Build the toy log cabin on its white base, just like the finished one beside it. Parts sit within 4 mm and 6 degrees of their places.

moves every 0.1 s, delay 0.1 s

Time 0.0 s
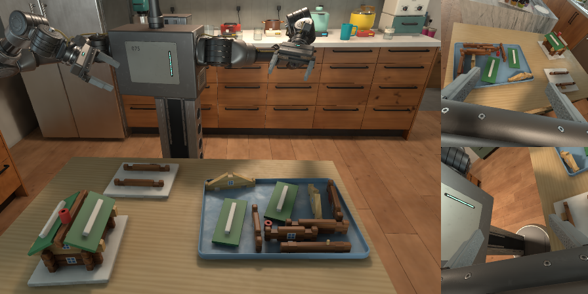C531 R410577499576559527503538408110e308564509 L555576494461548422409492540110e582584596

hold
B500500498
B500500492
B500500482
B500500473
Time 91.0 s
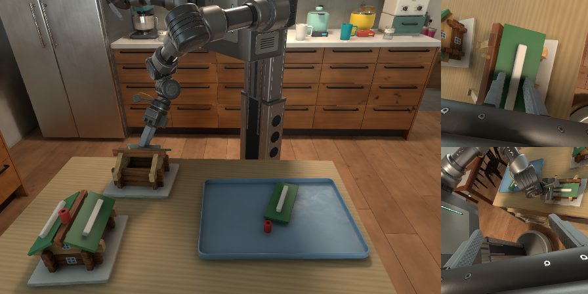C531 R420532556559559445419538455110e382523650 L432630476459580456505550587031e478531464

L544477491505489500500
L554485485506485500500e514476486
L559494481507482500500e516480485
L560502478507481500500e520489481
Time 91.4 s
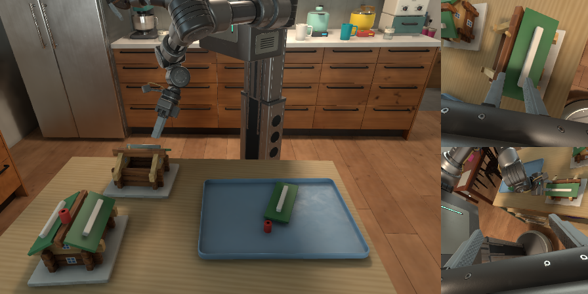C531 R420532557559559445419538455110e382524650 L448622472465583456492544589031e484523458

L560507477508481501500e529500473
L560510477507481501500
L559510477507481502500
L558509477507482502500
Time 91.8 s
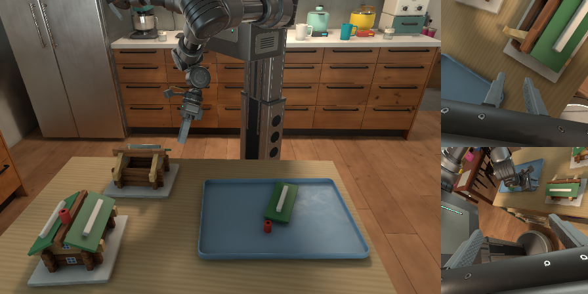C531 R420532557559559445419538455110e382524650 L471625464475587457468535588031e496524447

L559510477507482503500
L559510478507481503500
L559510478507481504500
L557509478506482504500e593519473
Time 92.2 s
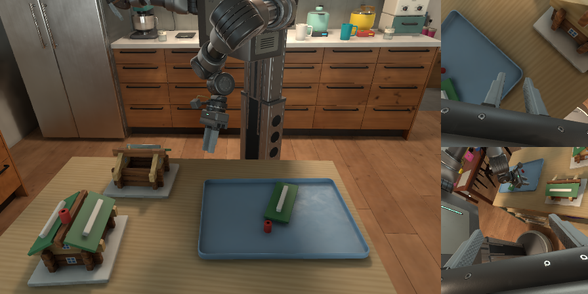C531 R420532557559559445419538455110e382523650 L494628456481590460446525580031e522528435

L557510478506482505500e611525481
L557510478505482505500e620528494
L558509477505482506500e621518509
L558508476504482506500e614505521
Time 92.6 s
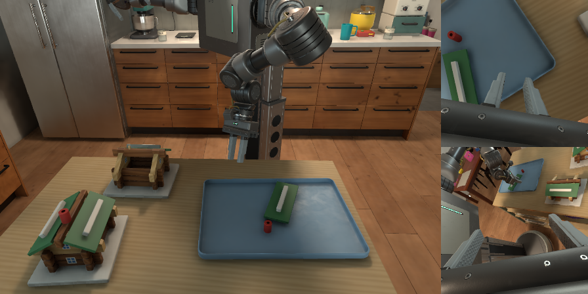C531 R420531556559559445419538455110e382523650 L516632447485592463426515566031e565537431

L557510478505481506500
L554509477504482506500
L552512478504483506500
L541512481502487505500
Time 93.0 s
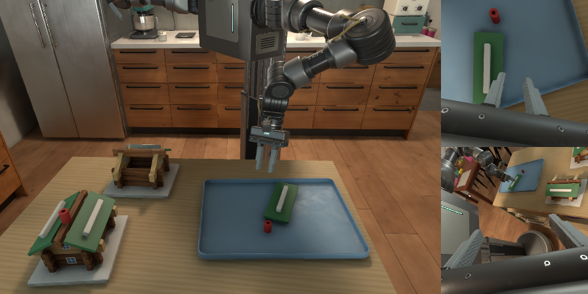C531 R420532557559559445419538455110e382523650 L538636438487593465412505547031e600536444

L528511486501491504500
L514507492
L505503497500498501500
hold
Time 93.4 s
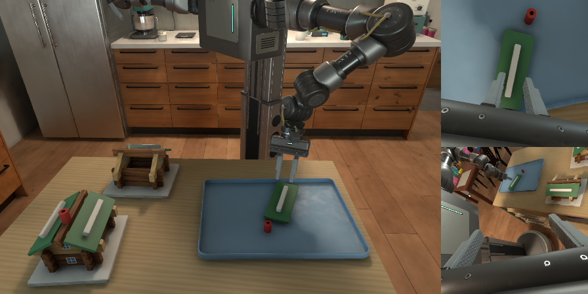C531 R420532557559559445419538455110e382523650 L548640433486593465407500537031e608535449

hold
L500500500
L500505499
L498515497
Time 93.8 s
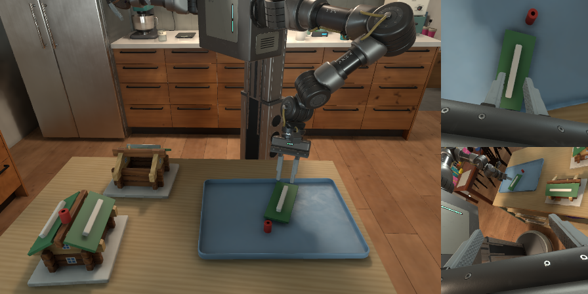C531 R420532557559559445419538455110e382523650 L548640434486593465407500536031e607535449

L497525495
L497531493
L497529493
L498522495
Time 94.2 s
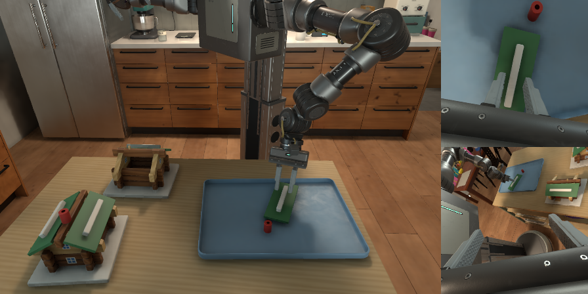C531 R420532556559559445419538455110e382523650 L547651431486593465407500536031e599538444

L499513498
L500506500
hold
hold
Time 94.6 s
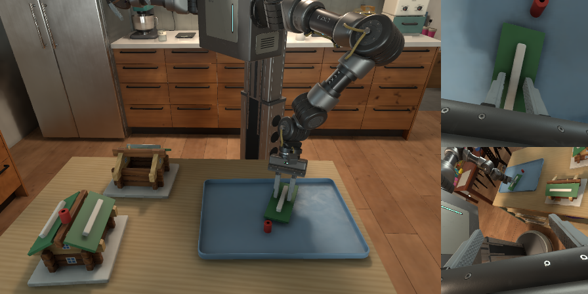C531 R420532557559559445419538455110e382523650 L547655431486593465407500536031e597540442

L500499500500500500469
hold
hold
L500500500
hold
